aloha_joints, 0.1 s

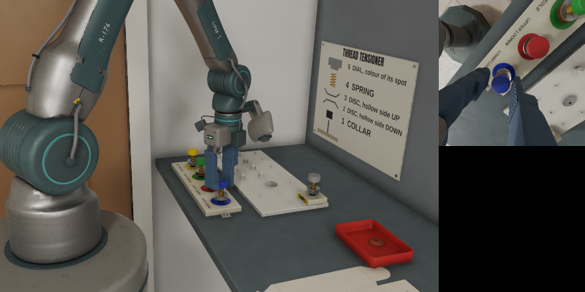R joints 23 24 123 -1 33 90, 434 -176 62, -1 -1 -100, 92 -38 0, 39. Torso joints 124. Base. Camera -550 -507 517, 89 32 -33, 34 -94 2
[0.408, 0.420, 2.146, -0.014, 0.576, 1.568, 0.43, 0.124, 0.000, 0.000, 0.000]

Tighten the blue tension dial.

[0.391, 0.414, 2.157, -0.006, 0.570, 1.056, 0.43, 0.124, 0.000, 0.000, 0.000]
